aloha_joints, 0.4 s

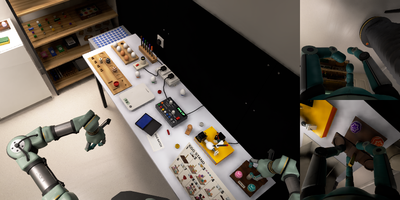R joints 82 74 -99 76 -92 71 -73, 489 -524 129, 21 25 -95, -63 -71 -33, 32, tips 0 -20 144, 24 12 146, -23 11 147. L joints 103 61 -97 119 -118 110 -68, 419 299 267, 0 0 -100, -1 -100 0, 10, tips 0 0 147, 16 -10 109, -16 -10 108. Torso joints 392. Base. Camera -30 -57 1362, 57 11 -81, 19 -98 0
[1.790, 1.058, -1.687, 2.071, -2.065, 1.924, -1.192, 0.07, 0.000, 0.000, 0.147, 0.016, -0.010, 0.109, -0.016, -0.010, 0.108, 1.433, 1.292, -1.730, 1.326, -1.605, 1.247, -1.272, 0.23, 0.000, -0.020, 0.144, 0.024, 0.012, 0.146, -0.023, 0.011, 0.147, 0.392, 0.000, 0.000, 0.000]

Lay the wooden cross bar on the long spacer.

[1.790, 1.058, -1.687, 2.072, -2.065, 1.924, -1.191, 0.07, 0.000, 0.000, 0.147, 0.016, -0.010, 0.108, -0.017, -0.010, 0.108, 1.427, 1.283, -1.763, 1.314, -1.572, 1.201, -1.274, 0.12, 0.000, -0.017, 0.144, 0.012, 0.009, 0.142, -0.010, 0.006, 0.142, 0.392, 0.000, 0.000, 0.000]
